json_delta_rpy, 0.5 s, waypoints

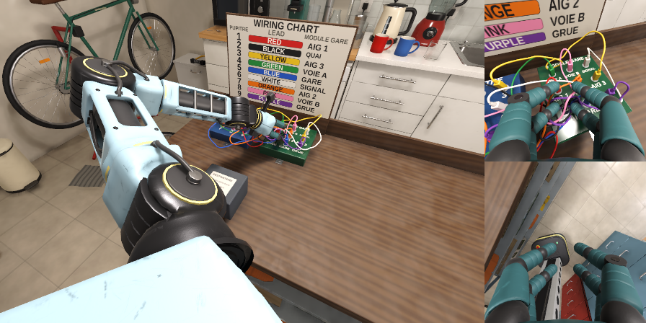R 397 -284 195, 0 0 -100, -23 -97 0, 25, tips 19 -20 131, 19 20 131, -19 20 131, -19 -20 131. L 447 610 90, 75 27 -60, 33 -94 0, 16, tips 18 16 131, 19 -16 131, -19 -16 131, -19 16 131. Base. Head 66 44. Camera 87 77 533, 29 66 -69, 92 -40 0

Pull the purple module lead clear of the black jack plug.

{"right": {"position": {"x": -1.6, "y": -0.7, "z": 0.1}, "rotation": {"roll": 0.1, "pitch": -0.1, "yaw": 0.0}, "thumb": {"thumb_x": 0.0, "thumb_y": -0.4, "thumb_z": -0.2}, "index": {"index_x": 0.0, "index_y": 0.6, "index_z": -0.2}, "middle": {"middle_x": 0.0, "middle_y": 0.4, "middle_z": -0.1}, "ring": {"ring_x": 0.0, "ring_y": -0.5, "ring_z": -0.1}}, "left": {"position": {"x": -73.9, "y": -18.5, "z": 55.4}, "rotation": {"roll": -2.6, "pitch": 6.7, "yaw": 0.2}, "grip": 0.22, "thumb": {"thumb_x": 0.0, "thumb_y": 4.2, "thumb_z": 0.2}, "index": {"index_x": 0.0, "index_y": -4.1, "index_z": 0.3}, "middle": {"middle_x": 0.0, "middle_y": -4.5, "middle_z": 0.2}, "ring": {"ring_x": 0.0, "ring_y": 5.5, "ring_z": 0.3}}, "base": {"forward": -0.1, "left": 0.0, "turn_left": 0.0}, "head": {"pan": -0.1, "tilt": 0.0}}
